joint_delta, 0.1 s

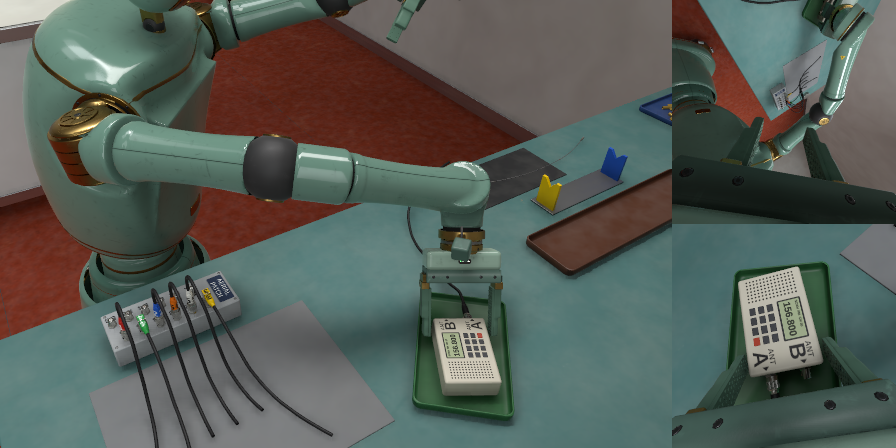R joints 117 16 -127 47 -123 100 80, 717 -336 29, 9 -55 -83, -99 -16 1, 91. L joints 118 17 -57 52 -101 133 15, 574 54 343, -33 -71 -62, 25 -70 67, 50. Torso joints 167. Camera 612 -942 711, -11 77 -63, 99 15 0

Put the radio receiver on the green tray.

R500499499499500500500504
